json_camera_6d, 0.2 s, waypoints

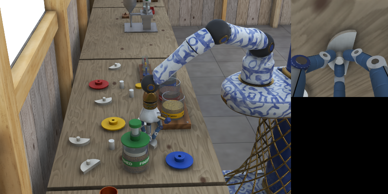R 19 169 1678, 0 88 47, -93 17 -32, 14, tips 0 -15 147, 13 8 147, -13 7 147. Base. Camera 1749, 0 -88 -47
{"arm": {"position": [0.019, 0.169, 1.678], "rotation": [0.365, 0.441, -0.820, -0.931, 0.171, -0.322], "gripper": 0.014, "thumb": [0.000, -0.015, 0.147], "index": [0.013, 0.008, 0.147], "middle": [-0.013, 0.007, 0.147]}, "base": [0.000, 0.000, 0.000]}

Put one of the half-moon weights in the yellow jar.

{"arm": {"position": [0.019, 0.169, 1.678], "rotation": [0.365, 0.441, -0.820, -0.931, 0.171, -0.322], "gripper": 0.000, "thumb": [0.000, -0.011, 0.145], "index": [0.007, 0.004, 0.144], "middle": [-0.006, 0.004, 0.144]}, "base": [0.000, 0.000, 0.000]}
